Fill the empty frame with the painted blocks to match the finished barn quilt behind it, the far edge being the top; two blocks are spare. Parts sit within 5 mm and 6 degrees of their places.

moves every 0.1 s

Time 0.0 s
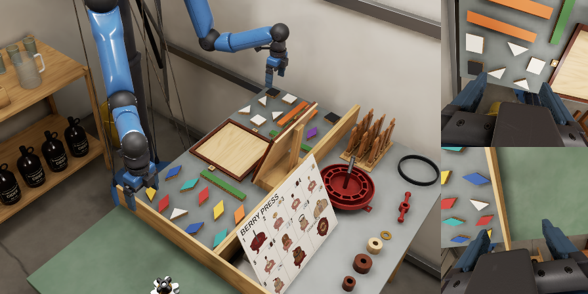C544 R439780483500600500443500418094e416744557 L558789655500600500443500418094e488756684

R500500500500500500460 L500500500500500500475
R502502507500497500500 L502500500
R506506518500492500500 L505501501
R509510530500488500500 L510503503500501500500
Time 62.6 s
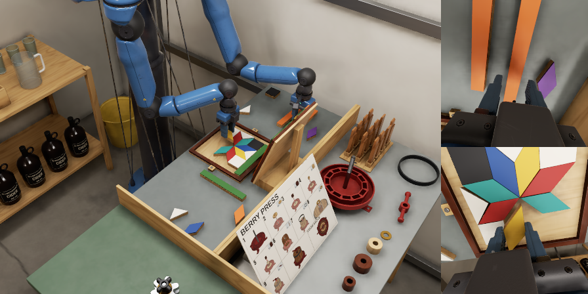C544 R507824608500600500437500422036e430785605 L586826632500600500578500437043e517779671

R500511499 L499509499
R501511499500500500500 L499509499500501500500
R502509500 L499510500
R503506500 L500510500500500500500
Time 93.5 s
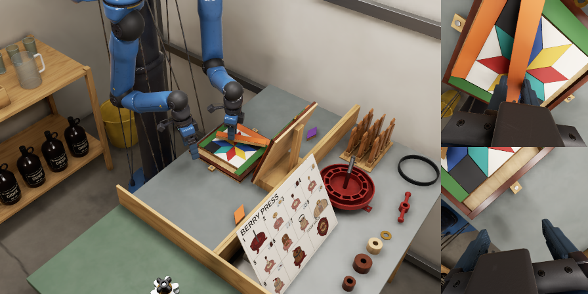C544 R472811569518598488538482409094e400782618 L512821602500600500475500403026e491784676

R487499473497509497500 L462500473500518500500
R488500473497509497500 L463500473500519501500
R489500477497508497500 L464501473500519501500
R490499480497507498500 L465502474499517501500
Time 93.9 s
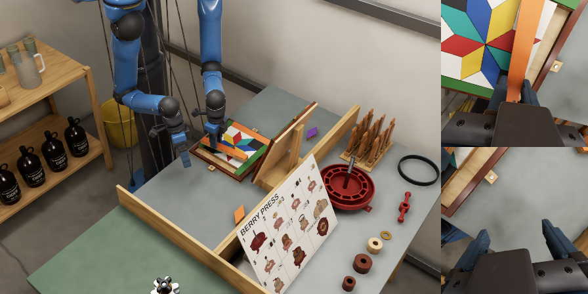C544 R466811556521596481523477406094e403782623 L493822589500600501445501416026e490783667

R493499486498505499500 L473503481499513500500
R496500492499503499500 L484503489500508500500
R498500496 L493502495
hold
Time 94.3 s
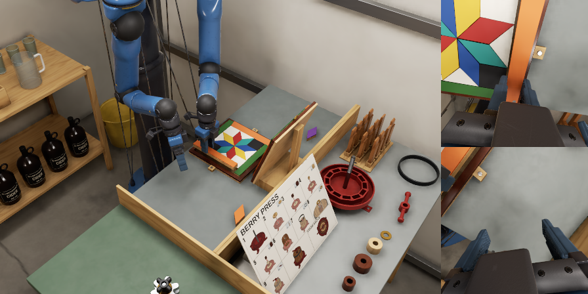C544 R464811553521595479519475405094e404782624 L487823584500600500437500422026e488781662

hold
hold
hold
L500500500500501500500
L500502500
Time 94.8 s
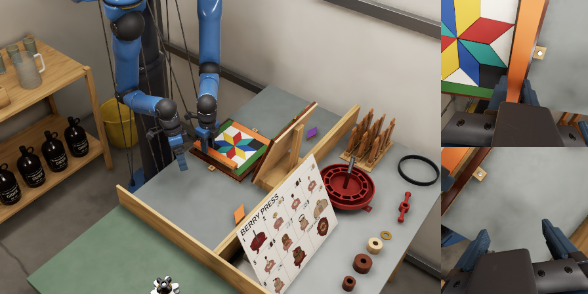C544 R464811553521595479519475405094e404782624 L487823584500600500437500422026e488781662

L500506500
L501509501
L502510501499499500500
L502508501
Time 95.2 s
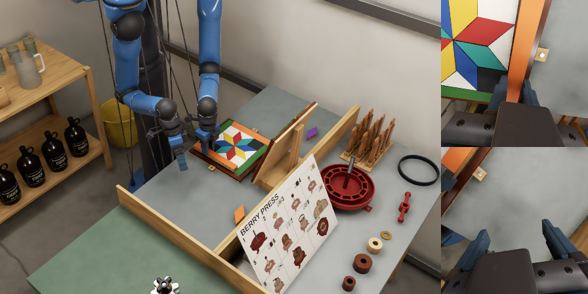C544 R464811553521596479519475405094e404782624 L487827584500600500437500422026e488782663

L501507500
L500505500
L499503500
L499502500500500500510
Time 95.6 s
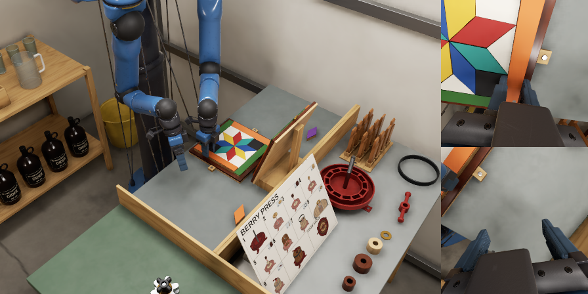C544 R464811553521595479519475405094e404782624 L487829584500600500437500422026e488782664

L500501500500500500509
hold
L500499500
L500496500
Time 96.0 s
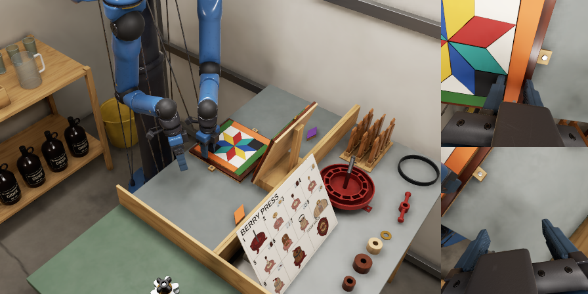C544 R464811553521595479519475405094e404782624 L487829584500600500437500422035e488782664

L500490500
L502486503
L506487507499500499500
L513485515497500498540
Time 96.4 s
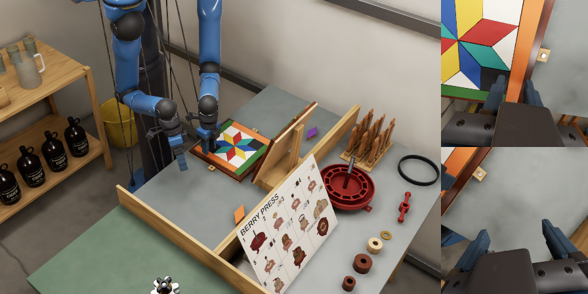C544 R464811553521595479519475405094e404782624 L488825585500600499437499422035e488782665

L522478525495500497540
L528475533495500496540
L531477537496500495540
L533482539497500495540
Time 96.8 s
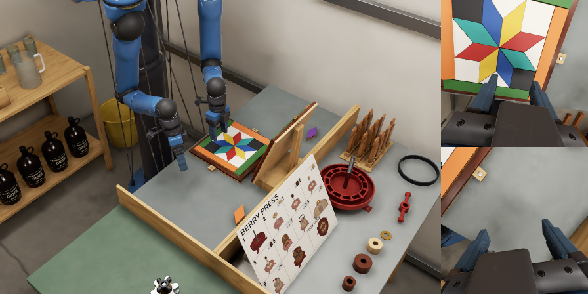C544 R464811553521595479519475405094e405782624 L500814599506599491437497422065e489785678

L534488539497500495529
R500500500 L534494540498500494500
L535497541498500494500
L535499541498500494500
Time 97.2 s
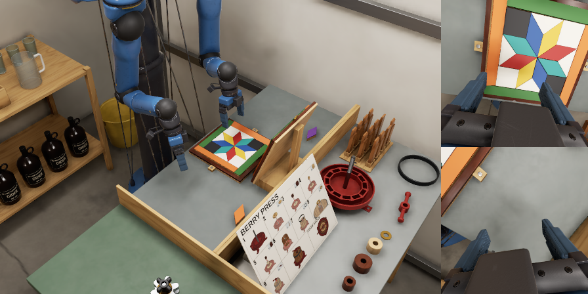C544 R464811553521595479519475405094e404782624 L515811617513598487437498423094e486785694

L535500541498500494500
L535500541498500494500
L535500541498499494500
L535500541499499495500
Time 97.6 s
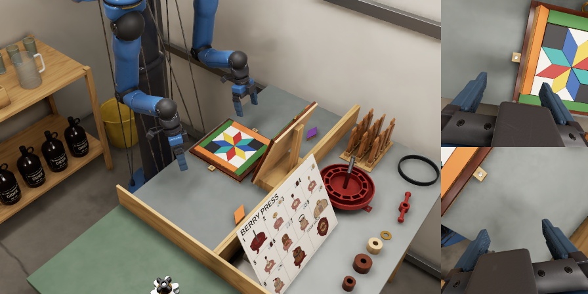C544 R464811553521595479519475405094e404782624 L531810635521596483437500422094e476782706

L535501542500500496500
L529501536
L520500524
L512500513
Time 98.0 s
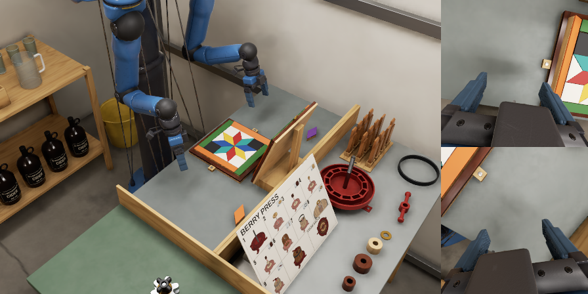C544 R464811553521595479519475405094e404782624 L543810650524595483437502422094e467781703

hold
hold
hold
L498500493502500501460
